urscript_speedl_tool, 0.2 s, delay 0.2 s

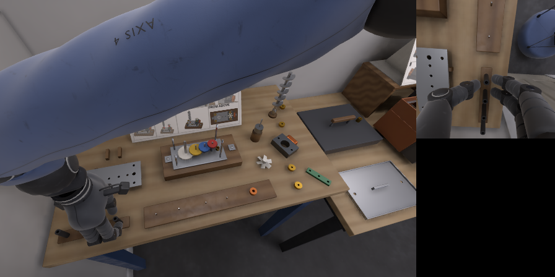R -228 529 136, 0 100 0, 24 0 -97, 21, tips 0 -22 176, 15 21 178, -15 21 178. Base. Camera 588, 3 80 60, 100 -4 0

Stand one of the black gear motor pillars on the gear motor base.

speedl(in_tool([0.000, 0.000, 0.000, 0.00, 0.00, 0.00]), a=5)
rq_move(232)
set_thumb([0.000, 0.007, 0.000])
set_index([0.000, -0.006, -0.001])
set_middle([0.000, -0.006, -0.001])
set_base([0.000, 0.000, 0.00])
